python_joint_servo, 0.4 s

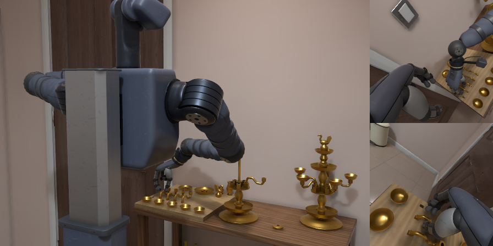R joints 57 1 -75 61 82 -53 -38, 507 154 59, -8 6 -100, 7 100 5, 19, tips 15 30 125, 24 64 125, 7 64 126, -10 40 66, -21 39 59. L joints 111 71 -98 127 -95 62 -151, 460 220 343, 0 0 -100, -86 50 0, 47, tips 15 -16 124, 24 -78 126, 7 -77 125, -10 -40 66, -22 -39 59. Torso joints 725. Base. Camera -876 -654 529, 89 45 -12, 45 -89 0
right.servo_j([0.987, 0.018, -1.316, 1.060, 1.429, -0.928, -0.661])
right.gripper.move(0.019)
right.move_thumb(0.015, 0.030, 0.125)
right.move_index(0.024, 0.064, 0.125)
right.move_middle(0.007, 0.064, 0.126)
right.move_ring(-0.010, 0.040, 0.066)
right.move_little(-0.021, 0.039, 0.059)
left.servo_j([1.930, 1.239, -1.714, 2.216, -1.657, 1.084, -2.629])
left.gripper.move(0.047)
left.move_thumb(0.015, -0.016, 0.124)
left.move_index(0.024, -0.078, 0.126)
left.move_middle(0.007, -0.077, 0.125)
left.move_ring(-0.010, -0.040, 0.066)
left.move_little(-0.022, -0.039, 0.059)
torso.move(0.725)
base.move(0.000, 0.000, 0.000)

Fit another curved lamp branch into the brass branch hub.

right.servo_j([0.969, 0.005, -1.314, 1.023, 1.430, -0.914, -0.695])
right.gripper.move(0.020)
right.move_thumb(0.015, 0.029, 0.125)
left.move_ring(-0.010, -0.040, 0.065)
